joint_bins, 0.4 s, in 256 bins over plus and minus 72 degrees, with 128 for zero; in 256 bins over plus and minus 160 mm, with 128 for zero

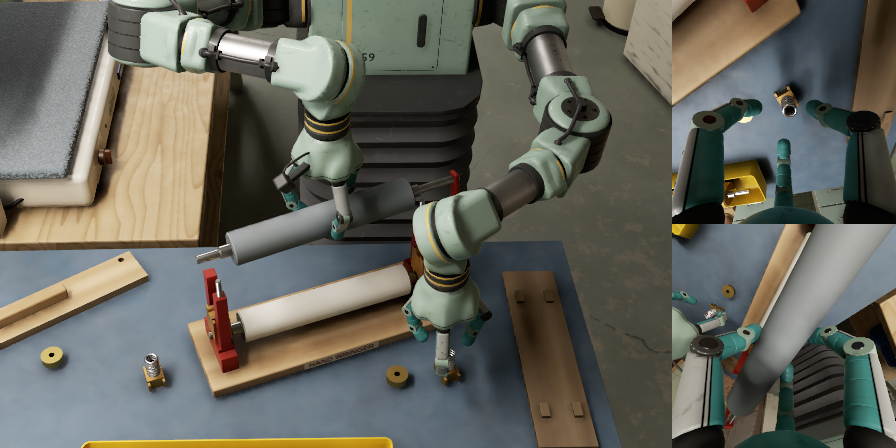R joints 113 27 -97 95 -106 113 9, 495 -111 237, -1 0 -100, -93 -36 1, 55, tips 0 -36 148, 28 21 146, -29 21 146. L joints 88 8 -88 60 -133 116 123, 604 56 74, -3 7 -100, -35 93 7, 58, tips 0 37 147, 32 -18 146, -32 -19 146. Torso joints 401. Base. Camera 1491 -125 1148, -73 2 -68, 2 100 1

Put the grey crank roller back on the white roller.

127 127 128 128 127 128 130 73 128 128 128 129 128 128 127 128 128 128 128 128 128 128 128 128 103 128 128 128 128 128 128 128 128 128 128 128 128 128
